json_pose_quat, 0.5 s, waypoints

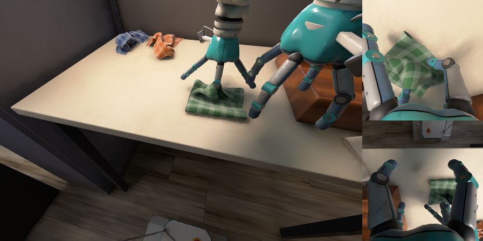R 381 -102 108, -1 -1 -100, 71 71 -1, 120, tips 0 -66 123, 67 0 123, 0 67 123, -67 0 123. L 513 7 25, -11 -1 -99, 99 1 -11, 27, tips 0 20 123, 97 0 108, 0 -20 123, -96 0 109. Base. Head 14 49. Camera 152 19 267, 64 16 -75, 25 -97 0
{"right": {"position": [0.381, -0.102, 0.108], "rotation": [0.002, -0.383, -0.924, 0.007], "gripper": 0.120, "thumb": [0.000, -0.066, 0.123], "index": [0.067, 0.000, 0.123], "middle": [0.000, 0.067, 0.123], "ring": [-0.067, 0.000, 0.123]}, "left": {"position": [0.513, 0.007, 0.025], "rotation": [0.035, -0.701, -0.711, 0.042], "gripper": 0.027, "thumb": [0.000, 0.020, 0.123], "index": [0.097, 0.000, 0.108], "middle": [0.000, -0.020, 0.123], "ring": [-0.096, 0.000, 0.109]}, "base": [0.000, 0.000, 0.000], "head": [0.249, 0.851]}

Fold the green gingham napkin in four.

{"right": {"position": [0.368, -0.037, 0.062], "rotation": [0.003, -0.382, -0.924, 0.006], "index": [0.066, 0.000, 0.123]}, "left": {"thumb": [0.000, 0.021, 0.124]}, "base": [0.000, 0.000, -0.001]}
